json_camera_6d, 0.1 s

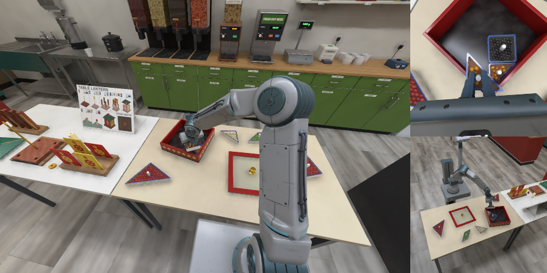R -84 32 795, -18 37 91, 91 -29 30, 12. Base. Camera 1566, 0 -71 -71
{"arm": {"position": [-0.084, 0.032, 0.795], "rotation": [-0.378, -0.881, 0.285, 0.907, -0.292, 0.303], "gripper": 0.012}, "base": [0.000, 0.000, 0.000]}

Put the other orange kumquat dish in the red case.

{"arm": {"position": [-0.086, -0.005, 0.834], "rotation": [-0.391, -0.877, 0.278, 0.900, -0.302, 0.313], "gripper": 0.000}, "base": [0.000, 0.000, 0.000]}
